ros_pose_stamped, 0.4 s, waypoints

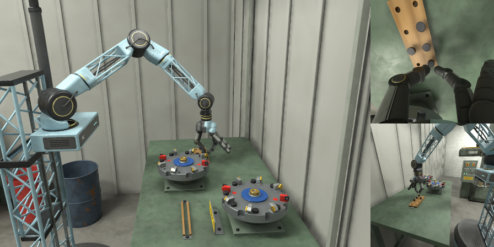R 753 222 925, 0 0 -100, 97 -26 0, 9, tips 0 -17 176, 30 122 160, 0 15 178, -30 125 157. Base. Camera 631 -1371 1595, 0 95 -31, 100 -1 -3
pose: {position: {x: 0.7526, y: 0.2217, z: 0.9248}, orientation: {x: -0.794, y: -0.608, z: 0.000, w: 0.000}}
gripper: {position: 0.0086}
thumb: {thumb_x: 0.0000, thumb_y: -0.0170, thumb_z: 0.1761}
index: {index_x: 0.0303, index_y: 0.1218, index_z: 0.1596}
middle: {middle_x: 0.0000, middle_y: 0.0149, middle_z: 0.1783}
ring: {ring_x: -0.0303, ring_y: 0.1250, ring_z: 0.1568}
base: {forward: 0.0000, left: 0.0000, turn_left: 0.000}

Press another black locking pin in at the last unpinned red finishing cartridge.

pose: {position: {x: 0.7521, y: 0.2211, z: 0.9024}, orientation: {x: -0.794, y: -0.608, z: -0.004, w: -0.002}}
gripper: {position: 0.0003}
thumb: {thumb_x: 0.0000, thumb_y: -0.0120, thumb_z: 0.1761}
index: {index_x: 0.0303, index_y: 0.1248, index_z: 0.1566}
middle: {middle_x: 0.0000, middle_y: 0.0089, middle_z: 0.1783}
ring: {ring_x: -0.0303, ring_y: 0.1250, ring_z: 0.1570}
